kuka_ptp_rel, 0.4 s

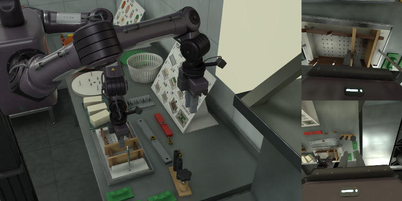R joints 139 42 -140 86 -79 35 -57, 526 -341 392, 0 1 -100, -1 -100 -1, 24. L joints 89 -11 -123 89 -57 0 9, 344 -90 78, 0 0 -100, -1 -100 0, 7. Torso joints 880. Base. Camera 124 -1076 1008, 28 77 -58, 94 -35 -2

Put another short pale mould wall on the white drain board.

R: PTP_REL {A1 -0.05, A2 0.03, A3 0.00, A4 0.04, A5 0.07, A6 -0.06, A7 0.05}
L: PTP_REL {A1 -3.44, A2 0.86, A3 1.39, A4 -1.90, A5 -1.81, A6 -2.44, A7 -2.51}
L: GRIP(0.0)
